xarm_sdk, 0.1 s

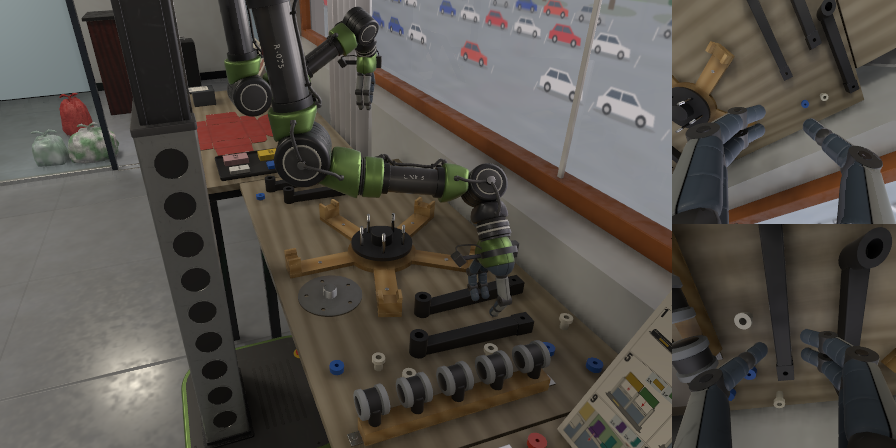R 433 -414 94, 0 0 -100, 5 100 0, 36, tips 0 -27 145, 12 26 147, -12 26 147. L 451 299 305, 0 0 -100, 58 81 0, 41, tips 0 30 145, 12 -29 147, -12 -29 147. Base. Camera -82 -1074 740, 25 83 -50, 95 -31 -3
right.set_servo_cartesian([433.1, -413.6, 94.2, 179.8, 0.0, 177.1])
right.set_gripper_position(243)
right.move_thumb(0.0, -27.0, 145.4)
right.move_index(11.5, 26.1, 146.6)
right.move_middle(-11.5, 26.1, 146.6)
left.set_servo_cartesian([450.9, 299.3, 305.1, 180.0, 0.1, 144.5])
left.set_gripper_position(278)
left.move_thumb(0.0, 29.9, 145.1)
left.move_index(11.5, -28.5, 146.5)
left.move_middle(-11.5, -28.5, 146.5)
base.move(0.0, 0.0, 0.0)

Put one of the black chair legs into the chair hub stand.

right.set_servo_cartesian([433.0, -413.7, 82.5, 179.8, 0.0, 177.1])
right.move_thumb(0.0, -27.3, 145.4)
right.move_index(11.5, 26.3, 146.7)
right.move_middle(-11.5, 26.3, 146.7)
left.set_servo_cartesian([450.7, 299.3, 293.7, 180.0, 0.1, 144.5])
left.set_gripper_position(282)
left.move_thumb(0.0, 30.2, 145.2)
base.move(0.1, 0.0, 0.0)
